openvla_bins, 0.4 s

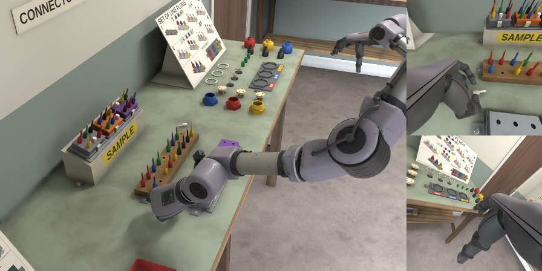R 526 -276 1554, -15 71 69, -55 -64 54, 96, tips 15 -12 123, 26 105 124, 5 106 125, -16 106 122, -40 102 103. L -86 178 1103, 7 41 91, 99 -12 -2, 11, tips 15 -28 108, 23 -65 110, 5 -43 74, -11 -40 66, -27 -38 59. Base. Camera 786, 0 -83 -56

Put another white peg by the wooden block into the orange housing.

128 128 128 128 128 128 255 128 128 128 128 128 128 128 128 128 128 128 128 128 128 128 126 138 138 128 111 119 30 128 128 128 128 128 128 128 128 128 128 128 128 128 128 128 128 128 128
